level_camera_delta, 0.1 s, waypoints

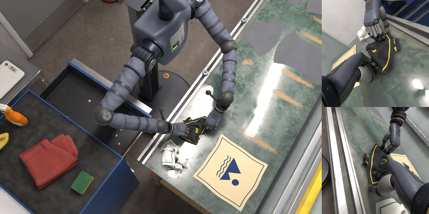R 82 1565 496, 5 100 1, 98 -5 17, 37, tips 16 21 125, 21 73 125, 4 73 126, -13 74 122, -28 75 110. L 252 1567 541, -1 100 -1, 60 2 80, 0, tips 14 -54 118, 23 -60 125, 3 -58 125, -12 -53 121, -27 -55 109. Base. Camera 1581, -1 92 38, 100 2 0

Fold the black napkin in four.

R503500502500501500501t499500499i500500500m499500500r500499500l500500500 L500505501501500499500t508478484i497523490m501512494r500499500l500500500 B500500500
